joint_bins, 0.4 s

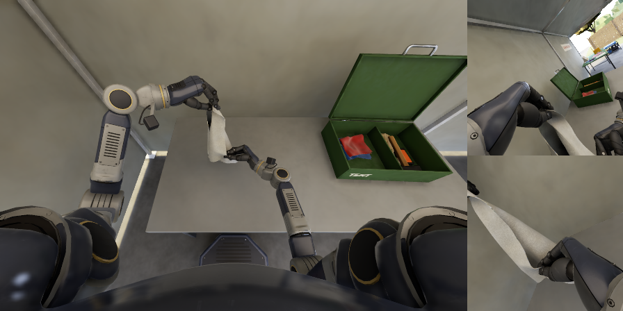R joints 25 -1 -31 83 92 -47 -15, 467 29 244, 0 99 -13, 100 1 6, 0, tips 14 41 125, 22 49 125, 4 50 126, -12 47 122, -28 48 110. L joints 45 47 -47 104 89 -65 -31, 497 59 479, 25 -60 -76, -36 67 -65, 0, tips 15 -41 125, 25 -50 126, 4 -49 126, -12 -47 122, -28 -49 109. Torso joints 735. Base. Head 0 57. Camera 103 1 803, 54 0 -84, 0 -100 0

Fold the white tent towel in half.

132 144 133 140 91 112 143 0 128 128 128 128 128 128 128 128 128 128 128 128 128 128 128 138 122 127 146 112 130 157 0 128 128 128 128 128 128 128 128 128 128 128 128 128 128 128 128 128 128 128 128 128
